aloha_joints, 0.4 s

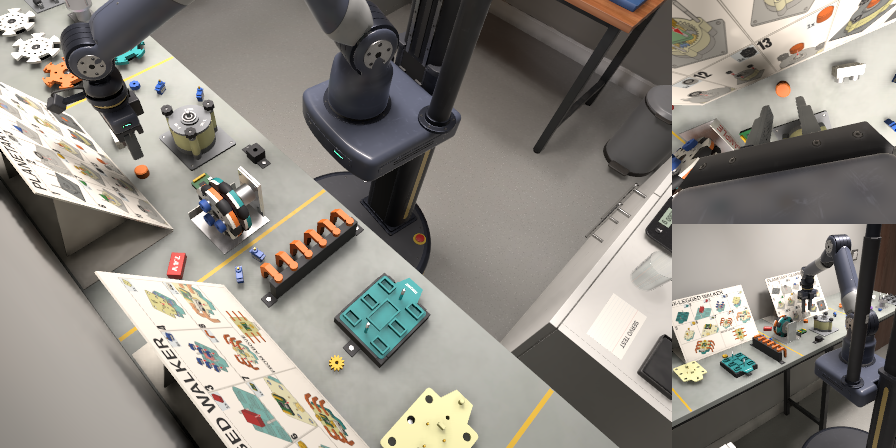R joints 11 44 74 0 62 -14, 565 -99 957, 0 -1 -100, 5 -100 1, 36. Torso joints 528. Base. Camera 627 627 1669, -35 -41 -84, -81 58 6
[0.191, 0.767, 1.295, -0.008, 1.075, -0.238, 0.32, 0.528, 0.000, 0.000, 0.000]

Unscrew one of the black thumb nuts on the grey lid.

[0.225, 0.634, 1.437, -0.003, 1.064, 0.296, 0.32, 0.528, 0.000, 0.000, 0.001]
